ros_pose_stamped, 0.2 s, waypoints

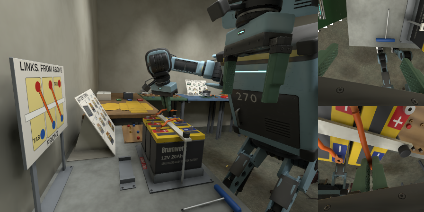R 414 -219 217, -33 -15 -93, 39 -92 0, 7. L 471 176 334, -1 0 -100, -34 -94 0, 110. Base. Camera 751 364 352, -44 -88 -19, -90 44 5
right_pose: {position: {x: 0.4140, y: -0.2194, z: 0.2166}, orientation: {x: 0.963, y: 0.196, z: -0.180, w: 0.039}}
right_gripper: {position: 0.0066}
left_pose: {position: {x: 0.4706, y: 0.1765, z: 0.3338}, orientation: {x: 0.985, y: -0.174, z: -0.003, w: 0.000}}
left_gripper: {position: 0.1095}
base: {forward: 0.0000, left: 0.0000, turn_left: 0.000}

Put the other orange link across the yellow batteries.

right_pose: {position: {x: 0.4150, y: -0.2185, z: 0.2090}, orientation: {x: 0.964, y: 0.195, z: -0.178, w: 0.038}}
right_gripper: {position: 0.0000}
left_pose: {position: {x: 0.4700, y: 0.1759, z: 0.3330}, orientation: {x: 0.985, y: -0.174, z: -0.004, w: 0.001}}
base: {forward: 0.0004, left: 0.0005, turn_left: 0.000}
